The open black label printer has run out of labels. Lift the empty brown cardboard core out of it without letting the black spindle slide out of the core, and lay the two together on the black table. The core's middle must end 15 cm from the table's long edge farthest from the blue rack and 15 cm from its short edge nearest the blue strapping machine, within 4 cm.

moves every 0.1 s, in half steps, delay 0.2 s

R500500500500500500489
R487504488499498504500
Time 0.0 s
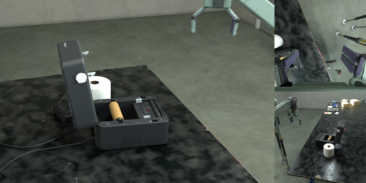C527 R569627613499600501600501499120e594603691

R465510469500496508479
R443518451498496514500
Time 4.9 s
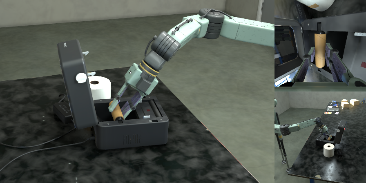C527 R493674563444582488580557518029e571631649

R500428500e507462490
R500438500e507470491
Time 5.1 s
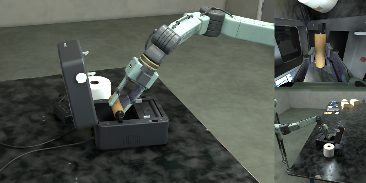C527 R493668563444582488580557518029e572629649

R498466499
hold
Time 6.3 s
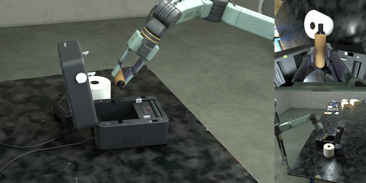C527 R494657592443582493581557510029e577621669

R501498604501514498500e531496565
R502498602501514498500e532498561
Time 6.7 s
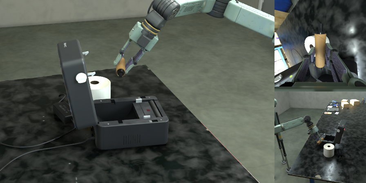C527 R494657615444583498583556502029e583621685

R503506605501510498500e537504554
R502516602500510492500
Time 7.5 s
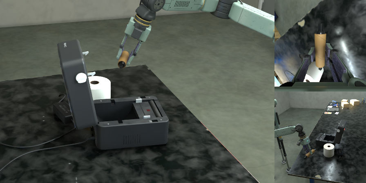C527 R495670656464593503593536492029e593627702

R499566510499502481500
R499550502501500490500
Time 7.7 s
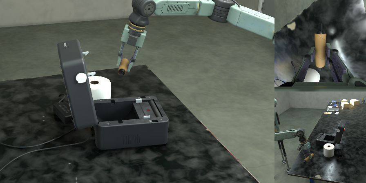C527 R495679660476597502597525491029e590631700

R500536500501500496500
R500524500501500498500
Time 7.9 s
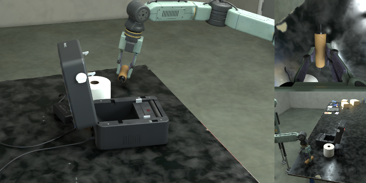C527 R495686661482598502598518491029e588634698

R500518500
R500510500
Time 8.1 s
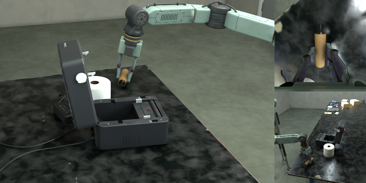C527 R495689660483598502598517491029e587637697

hold
hold
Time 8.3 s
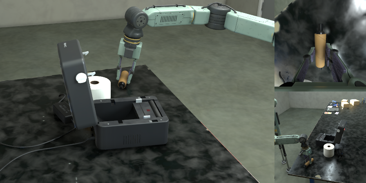C527 R495691660483599502598517491029e587638697

R500502500500500500516
hold
hold
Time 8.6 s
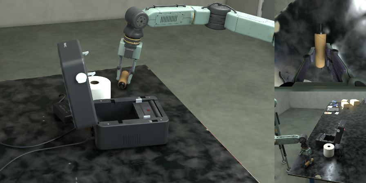C527 R495691660483598502598517491029e587638697

hold
hold
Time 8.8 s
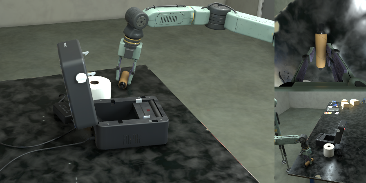C527 R495691661483598502598517491038e587638697

hold
R502488501499500502506
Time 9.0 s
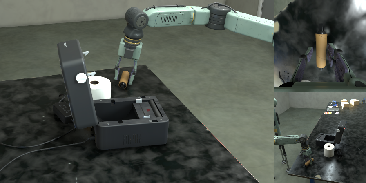C527 R495691661483598502598517491046e587638697

R504466499500500506500e511476512
R509448498502500515517
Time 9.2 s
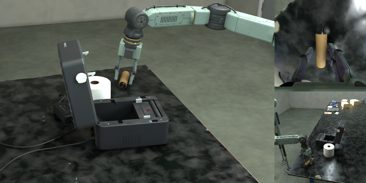C527 R495691660483598502598517491046e587638697

R513440498502500523500
R519440499502500530517
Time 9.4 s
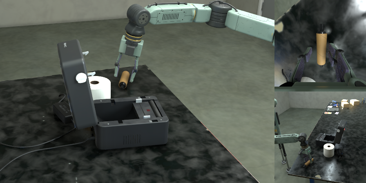C527 R495686660479598502597521491054e588636698

R527444499503500532500
R532448497503500532513
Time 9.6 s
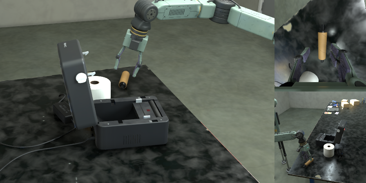C527 R497680660470595503595531491064e592633703

R530454496503500528500e551480541
R521466498501500519500
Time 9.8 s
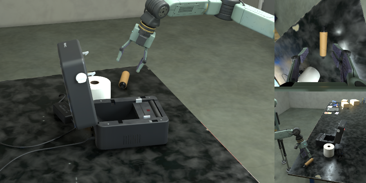C527 R500674660458591504590542492077e597631708

R511486499500500508500
hold
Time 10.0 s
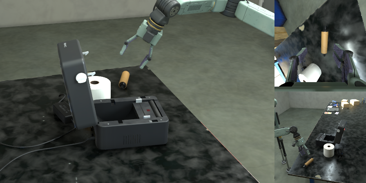C527 R504669660449586505585552492080e603629713

hold
hold
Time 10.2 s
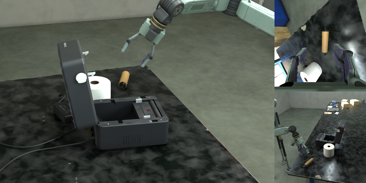C527 R504668659447585505584553492080e605628714

hold
hold
